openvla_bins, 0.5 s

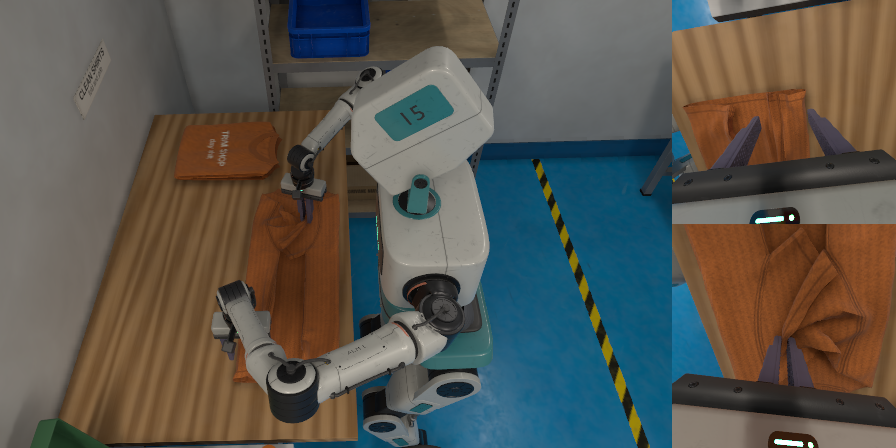R -94 -20 1704, 2 64 77, -95 -22 21, 11. L -214 324 1333, 1 65 76, -100 2 0, 81. Base. Camera 2071, -2 -64 -76

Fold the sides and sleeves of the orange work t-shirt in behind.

131 129 127 128 128 128 2 128 128 128 128 128 128 162 128 128 128
